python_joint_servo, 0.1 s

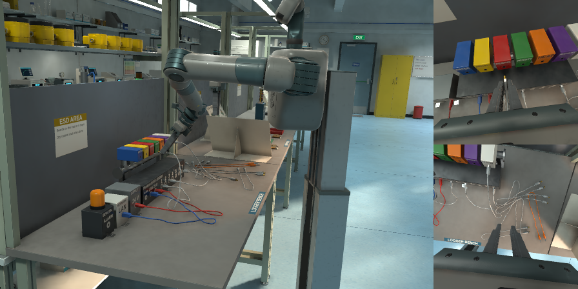R joints 77 99 -70 135 96 -93 54, 332 -496 1148, 0 0 -100, -29 -96 0, 27. L joints 96 -13 -120 97 -128 65 -70, 571 -211 1004, 55 -16 -82, -29 -96 0, 13. Torso joints 852. Base. Camera 392 1532 1405, -3 -98 -21, -100 3 4
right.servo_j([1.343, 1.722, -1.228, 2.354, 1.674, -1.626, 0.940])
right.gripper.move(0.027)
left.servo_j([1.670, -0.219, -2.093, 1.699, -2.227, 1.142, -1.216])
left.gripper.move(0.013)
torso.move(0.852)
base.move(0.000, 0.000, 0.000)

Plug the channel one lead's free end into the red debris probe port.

left.servo_j([1.669, -0.220, -2.092, 1.687, -2.222, 1.136, -1.225])
left.gripper.move(0.000)
